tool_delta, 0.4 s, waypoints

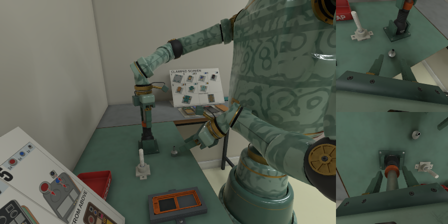R -95 255 604, 1 100 -1, 42 -1 -91, 55. L 59 314 520, -70 64 33, 43 0 90, 46. Base. Camera 374, -1 33 94, 100 2 0

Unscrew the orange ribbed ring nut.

R500500500500500500455 L500500500500500499500 B500500500
